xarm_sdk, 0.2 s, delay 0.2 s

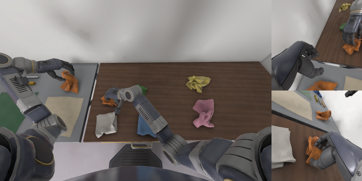R 430 152 830, 8 16 -98, 44 88 18, 42, tips 15 18 124, 21 75 125, 4 76 125, -13 76 122, -27 78 109. L 495 372 1002, 15 -19 -97, -61 75 -25, 40, tips 15 -19 125, 21 -74 126, 4 -75 125, -12 -75 122, -28 -77 109. Base. Head 0 57. Camera 103 2 1471, 54 0 -84, 0 -100 0
right.set_servo_cartesian([430.5, 151.9, 830.0, 169.8, 0.1, 153.6])
right.set_gripper_position(375)
right.move_thumb(15.2, 18.1, 124.1)
right.move_index(20.8, 75.3, 125.1)
right.move_middle(4.0, 75.5, 125.3)
right.move_ring(-12.6, 75.8, 121.5)
right.move_little(-27.2, 77.9, 109.5)
left.set_servo_cartesian([495.2, 372.0, 1001.7, -165.8, -0.3, -141.2])
left.set_gripper_position(352)
left.move_thumb(15.2, -19.5, 124.8)
left.move_index(20.6, -73.8, 125.8)
left.move_middle(3.8, -74.6, 125.4)
left.move_ring(-12.2, -75.3, 121.9)
left.move_little(-27.9, -77.1, 109.3)
base.move(0.0, 0.0, 0.0)
head.move(-0.1, 57.4)

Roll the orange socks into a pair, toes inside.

right.set_servo_cartesian([430.6, 152.2, 826.0, 169.9, 0.1, 153.7])
right.set_gripper_position(376)
right.move_thumb(15.3, 17.9, 124.1)
right.move_index(20.8, 75.4, 125.1)
right.move_middle(4.1, 75.5, 124.6)
right.move_little(-27.1, 78.1, 109.4)
left.set_servo_cartesian([495.3, 372.1, 1001.6, -165.8, -0.3, -141.2])
left.set_gripper_position(348)
left.move_thumb(15.3, -19.5, 124.8)
left.move_index(20.6, -74.0, 125.9)
left.move_middle(3.8, -74.5, 125.1)
left.move_ring(-12.2, -76.1, 121.8)
left.move_little(-27.8, -77.6, 109.3)
